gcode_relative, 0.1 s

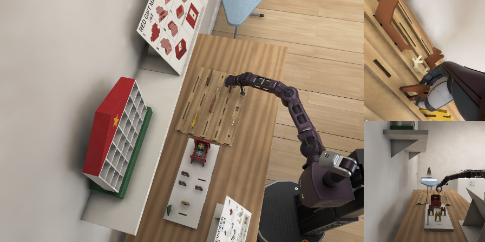R 396 -698 73, -9 -25 -96, 95 -32 0, 23, tips 13 22 104, 18 57 105, 3 57 105, -10 58 103, -23 59 92. Base. Camera 577 332 1794, 7 -42 -90, -100 1 -8

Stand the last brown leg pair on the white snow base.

G91 G1 X0.0 Y0.0 Z0.0 A0.0 B0.0 C0.0 S10.0
M100 (thumb) 0.8 11.4 0.0
M100 (index) 0.0 -7.9 0.0
M100 (middle) 0.1 -8.7 0.7
